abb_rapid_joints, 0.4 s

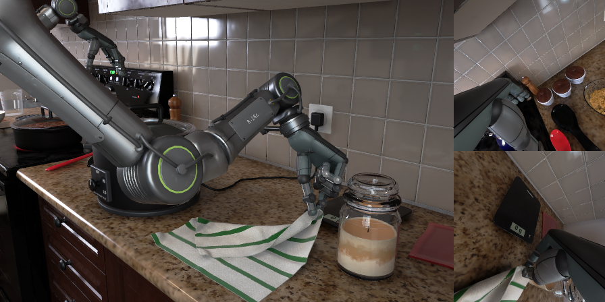R joints 35 15 78 -17 -102 15, 684 -416 79, -42 -29 -86, 84 -48 -25, 0, tips 18 48 149, 19 64 150, 8 53 75, -12 51 67, -26 49 61. L joints 34 52 99 48 -91 16, 689 496 307, 0 0 -100, -100 0 0, 114, tips 18 13 147, 25 -124 148, 5 -124 149, -15 -125 145, -33 -123 122. Torso joints 928. Camera 37 -846 403, 66 71 -26, 73 -68 0
T_ROB_R: MoveAbsJ [34.8,14.7,77.7,-17.1,-101.6,14.9], vmax, fine, tool0;
T_ROB_R: g_MoveTo 0.0;
T_ROB_R: Set_thumb [17.9,47.9,149.0];
T_ROB_R: Set_index [19.3,63.8,150.1];
T_ROB_R: Set_middle [7.7,53.5,74.8];
T_ROB_R: Set_ring [-11.9,50.9,66.9];
T_ROB_R: Set_little [-25.9,49.3,60.8];
T_ROB_L: MoveAbsJ [33.6,51.7,98.5,48.0,-91.0,15.7], vmax, fine, tool0;
T_ROB_L: g_MoveTo 114.2;
T_ROB_L: Set_thumb [17.9,12.6,147.0];
T_ROB_L: Set_index [25.1,-124.1,148.4];
T_ROB_L: Set_middle [4.8,-124.5,149.1];
T_ROB_L: Set_ring [-14.9,-125.3,144.7];
T_ROB_L: Set_little [-33.4,-123.0,122.4];
Set_torso [927.8];

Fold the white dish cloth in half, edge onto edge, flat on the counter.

T_ROB_R: MoveAbsJ [40.3,14.5,60.4,-16.6,-97.6,27.9], vmax, fine, tool0;
T_ROB_R: Set_thumb [18.7,61.8,144.3];
T_ROB_R: Set_index [21.3,50.3,145.6];
T_ROB_R: Set_middle [7.7,53.4,75.1];
T_ROB_R: Set_ring [-12.2,50.4,67.0];
T_ROB_R: Set_little [-25.0,48.5,61.3];
T_ROB_L: MoveAbsJ [33.5,51.8,98.6,48.1,-91.0,15.8], vmax, fine, tool0;
